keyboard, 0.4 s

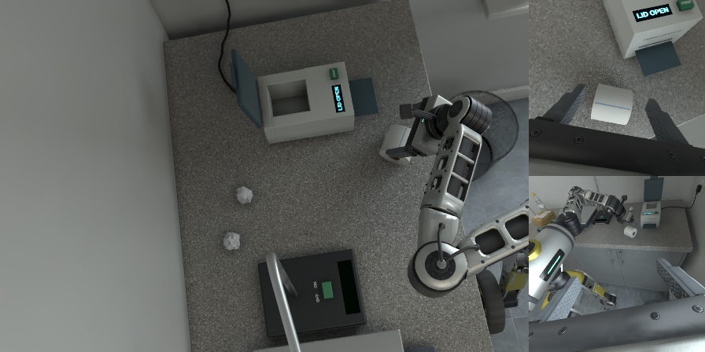R 688 971 670, -78 48 -40, -47 -2 88, 110. L 138 1264 494, -50 84 21, 39 0 92, 88. Camera 2277, -11 95 31, 99 12 0

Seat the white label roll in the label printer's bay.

L> d2 f18 s2 x10
